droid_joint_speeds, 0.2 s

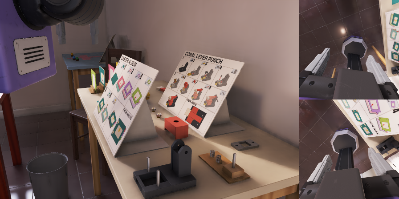R joints 169 27 36 133 -14 -70 73, 334 -131 1134, 0 0 -100, 0 -100 0, 94. L joints 162 21 25 106 -6 -80 53, 461 187 1175, 0 0 -100, 0 -100 0, 94. Torso joints 820. Base. Camera -410 -467 1190, 94 15 -30, 15 -99 -1

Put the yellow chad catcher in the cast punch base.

[-0.09, -0.04, -0.01, -0.09, -0.01, 0.00, -0.04, 0.00, -0.11, -0.02, 0.00, -0.11, 0.01, -0.02, -0.03, 0.00, 0.000, 0.052, 0.000, 0.00]
